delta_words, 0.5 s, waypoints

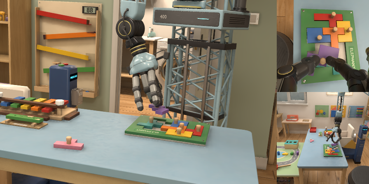R 83 293 1229, 39 89 -25, -36 -10 -93, 11, tips 0 -18 175, 30 103 173, 0 16 178, -30 100 174. Camera 388, 1 21 98, 100 -6 0

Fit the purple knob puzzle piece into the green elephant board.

R right 13 down 11 near 3 ccw 14 close 11t500505498m500493498
